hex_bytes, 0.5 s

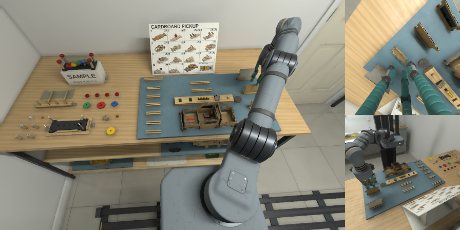R 471 660 656, -1 100 0, 7 0 -100, 28. Base. Camera 775, 0 84 54, 100 0 0

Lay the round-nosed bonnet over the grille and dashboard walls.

8277F786681B81E800C73800800800
